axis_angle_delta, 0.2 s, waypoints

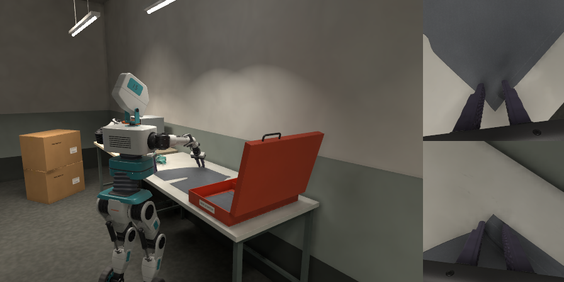R 774 -214 819, 55 -3 -84, -4 -100 0, 33. L 484 100 816, 4 -17 -98, -97 -26 0, 33. Base. Camera -1437 -1127 1512, 92 34 -19, 35 -94 1

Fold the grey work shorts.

right position: 0.0 0.0 -0.3; gripper: 2.9
left position: 0.0 0.1 -0.3; rotation: 0.52 -0.86 0.00 0.5; gripper: 2.8
base: 0.0 0.0 0.0
